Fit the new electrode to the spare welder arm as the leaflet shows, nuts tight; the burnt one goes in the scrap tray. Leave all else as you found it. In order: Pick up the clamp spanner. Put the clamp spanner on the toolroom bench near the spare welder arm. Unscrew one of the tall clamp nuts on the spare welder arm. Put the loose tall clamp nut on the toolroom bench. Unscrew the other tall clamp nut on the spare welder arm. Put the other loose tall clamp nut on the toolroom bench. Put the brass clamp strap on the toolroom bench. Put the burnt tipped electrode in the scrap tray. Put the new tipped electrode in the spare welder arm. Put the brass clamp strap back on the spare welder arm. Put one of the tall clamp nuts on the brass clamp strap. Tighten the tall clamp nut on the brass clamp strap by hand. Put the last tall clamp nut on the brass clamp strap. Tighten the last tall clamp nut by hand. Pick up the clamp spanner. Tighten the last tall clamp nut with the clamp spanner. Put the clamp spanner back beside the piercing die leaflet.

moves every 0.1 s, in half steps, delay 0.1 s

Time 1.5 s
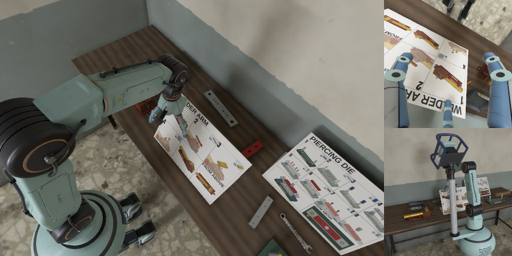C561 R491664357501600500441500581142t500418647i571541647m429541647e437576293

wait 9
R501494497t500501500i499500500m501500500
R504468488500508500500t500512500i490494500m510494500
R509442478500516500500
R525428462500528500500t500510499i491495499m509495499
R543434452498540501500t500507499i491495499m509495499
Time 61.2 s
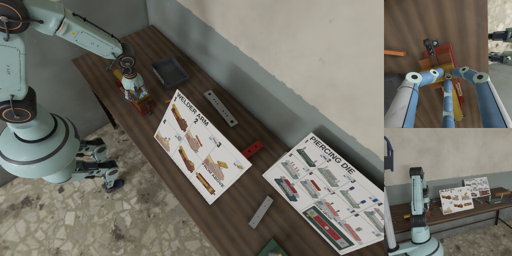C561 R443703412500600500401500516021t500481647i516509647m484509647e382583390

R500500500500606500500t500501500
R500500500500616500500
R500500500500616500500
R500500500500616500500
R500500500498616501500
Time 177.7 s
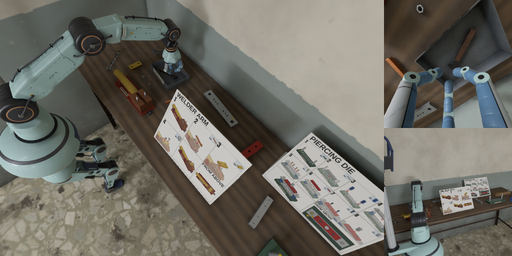C561 R486707460502600504554496584024t500479646i518510646m485511645e412623415

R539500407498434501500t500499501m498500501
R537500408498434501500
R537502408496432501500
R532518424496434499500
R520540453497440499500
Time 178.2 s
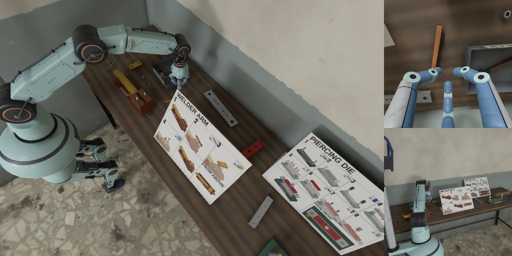C561 R497709434500600501488499599026t500478647i518510647m482511646e419623403

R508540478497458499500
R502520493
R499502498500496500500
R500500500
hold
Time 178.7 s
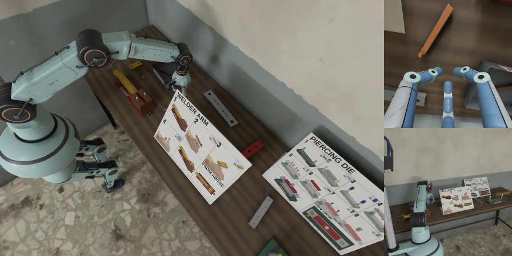C561 R498714431499600500469499595026t500478647i518510647m482511646e421625402

hold
hold
R499498466499508498500
R499500433499516498500
R499500422500518500500
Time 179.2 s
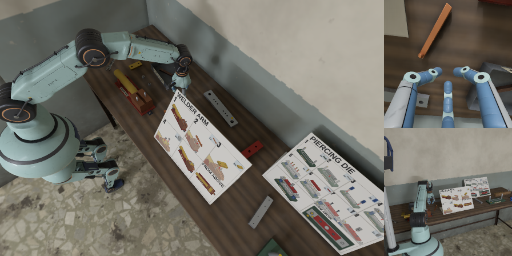C561 R498714424500600500475500597026t500478647i518510647m482511646e420622399

R499500433500516500500
R499500460500510500500
hold
R500500500
hold
hold
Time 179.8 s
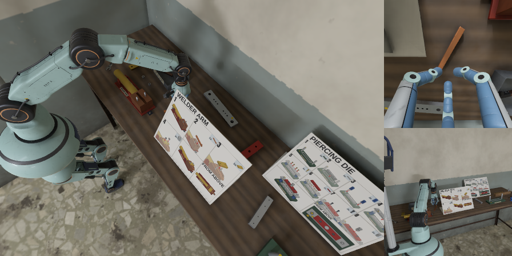C561 R498714415500600500482500598026t500478647i518510647m482511646e420619394

hold
hold
Rt500490500i495497500m504497500
hold
Ri496498500
Rm502499500
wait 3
